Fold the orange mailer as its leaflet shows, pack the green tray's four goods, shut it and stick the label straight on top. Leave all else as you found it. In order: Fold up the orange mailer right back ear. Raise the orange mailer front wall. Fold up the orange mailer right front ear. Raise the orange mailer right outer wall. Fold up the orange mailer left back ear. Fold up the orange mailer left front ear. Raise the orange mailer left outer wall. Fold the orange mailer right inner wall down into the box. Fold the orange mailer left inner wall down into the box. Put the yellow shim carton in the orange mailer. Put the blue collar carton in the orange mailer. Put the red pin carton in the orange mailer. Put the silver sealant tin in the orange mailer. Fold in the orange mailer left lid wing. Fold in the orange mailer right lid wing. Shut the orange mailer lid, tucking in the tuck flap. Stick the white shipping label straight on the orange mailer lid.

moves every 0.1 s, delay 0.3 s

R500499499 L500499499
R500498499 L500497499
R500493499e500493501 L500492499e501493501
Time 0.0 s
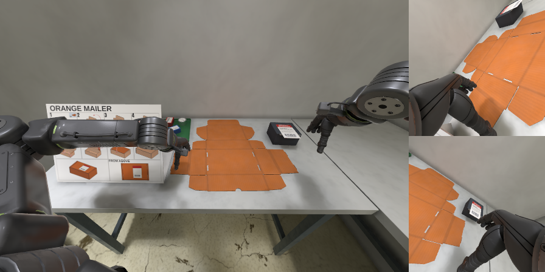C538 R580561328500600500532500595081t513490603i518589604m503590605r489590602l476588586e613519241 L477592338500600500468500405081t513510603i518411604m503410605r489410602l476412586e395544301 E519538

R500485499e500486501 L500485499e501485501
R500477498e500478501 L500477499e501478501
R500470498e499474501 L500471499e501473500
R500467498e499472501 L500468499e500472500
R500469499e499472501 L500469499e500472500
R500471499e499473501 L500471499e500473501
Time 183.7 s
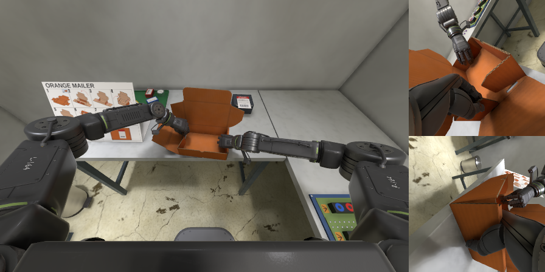C551 R526642352516580558401510513015t518528605i518556606m505556607r486554603l473551592e600575290 L471635363502597524400500510000t512468604i519459605m505459605r491464547l482464543e408565302 E500552

Rt496519492m500498499
Ri500499500
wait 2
Ri499512501m499511502r501512501l500512500
Ri499513501m499512502r501513502l498517501
Ri499513500m499512501r501514501l499517500
Ri500512499m499513500r500513500l503513499
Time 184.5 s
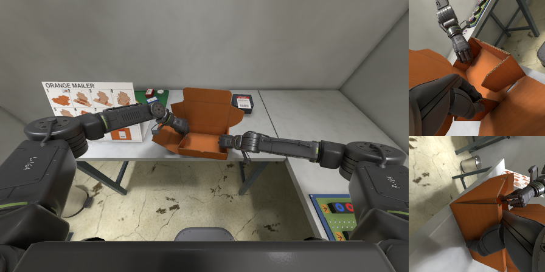C551 R526642352516580558401510513009t517528604i518551605m505548603r489549601l474548592e600575290 L471635363502597524400500510000t512468604i519459605m505459605r491464547l482464543e408565302 E500552

Ri500509500m500512500l504508499
Rt497519491m500509500
Rl501502500
hold
hold
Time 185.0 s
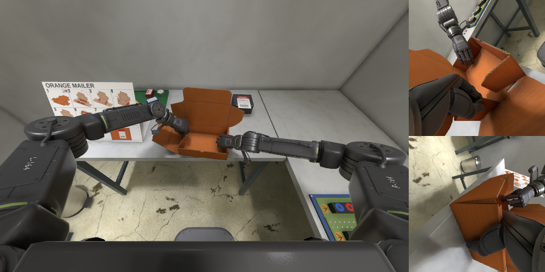C551 R526642352516580558401510513027t517528604i517570605m503567605r489568602l476570592e600575290 L471635363502597524400500510000t512468604i519459605m505459605r491464547l482464543e408565302 E500552

R502516502507498502500
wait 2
R503516502506498498500t497519491
R504516501506498495500
R505516501505498492500
R506516501505498491500
R506516501505498490500i502497499
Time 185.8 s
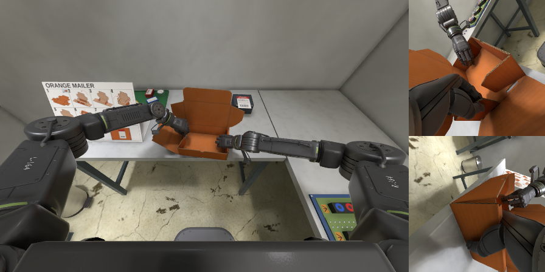C551 R526642351517579558402512513030t517529603i517572606m504571605r489570602l477572592e600575290 L471635363502597524400500510000t512468604i519459605m505459605r491464547l482464543e408565302 E500552

R507515501505498488500t498516492i505495500
R508515501505499487500t498516491i507491500
R508515500504499486500i506486501
R509515500503500485500t499515491i507487502
R509515500502500484500
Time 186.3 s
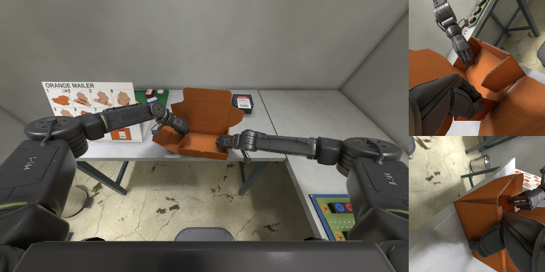C551 R527642351524578558403522511029t516533602i514577604m503571605r489570602l477572592e598574292 L471635363502597524400500510000t512468604i519459605m505459605r491464547l482464543e408565302 E500552

R509516500501500486500 Li495519489m498519487
hold
hold
hold
R506516500
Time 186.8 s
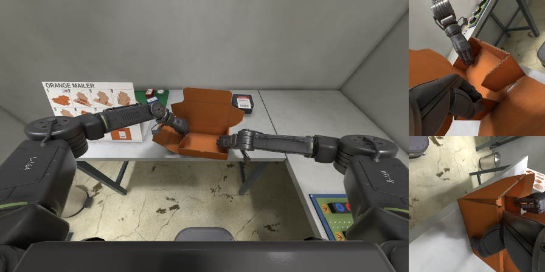C551 R528641351533573560406534510022t515537599i514574604m503571605r489570602l477572592e597573294 L471635363502597524400500510000t512468604i519459605m505459605r491464547l482464543e409565302 E500552

R506516500
hold
hold
R506513500t498485506i502495500m500495500r500494500l500495500
R505510500i502491500m500489500r500489500l500490500
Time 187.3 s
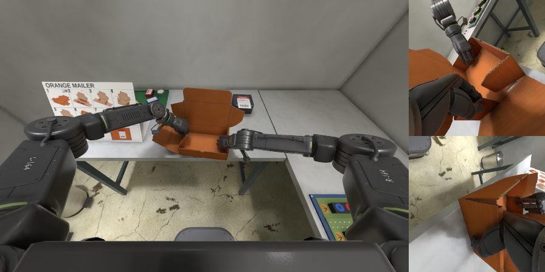C551 R529642351535573559407536510018t515538598i515567605m504571605r489570602l477572592e596573294 L471635362502597524400500510000t512468604i519459605m505459605r491464547l482464543e408565302 E500552

R505507500502500496500i502489501m500488500r500488500l500489500
R505503501i501501501m500488500r500489500l500490500
R505500501t501506499i501498500m500501500r500498500l500497500
R504498501502500499500t503524491i500488496m500499498
R502497500499501504500t505536481i500478492m500494496
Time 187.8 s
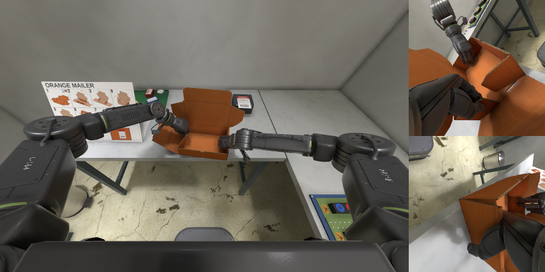C552 R529641350536573558408538510024t513524604i517561606m504560605r489559602l477561592e596572294 L471635362502597523400500510000t512468604i519459605m505459605r491464547l482464543e408565301 E500552

R500497500494502511500t504531482i499474491m500492497
R498497499491503516500t502520488i499472489m500491497r500499500l500499500e508493496
R497496499489503518500t502521488r500497500l500497500
R496497499489503519500t502523487i498473489m500491498r500496500l500496500 L499507500499500500500
R495498499488503519500m500493498
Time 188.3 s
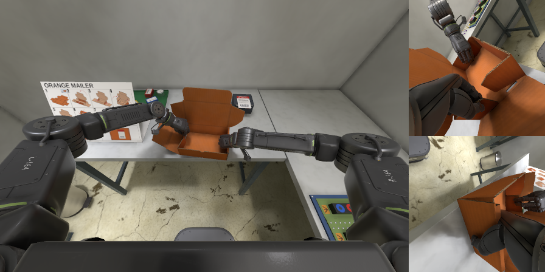C552 R529640350531579553405531511005t515540599i518558605m503556603r489558602l477560592e597571292 L470635362502597523400500510000t512468604i519459605m505458605r491464547l482464543e408565300 E500552

R494498499488503519500t499522488i493481493m500496499
R494497500488503518500t500517491i495486495m501498499
R494497500492502513500t499511495i497490497m501499500 L499507500t507462475
Rt499504498i498494498m501500500
R496499500498501503500t499503499i500496499m500501500
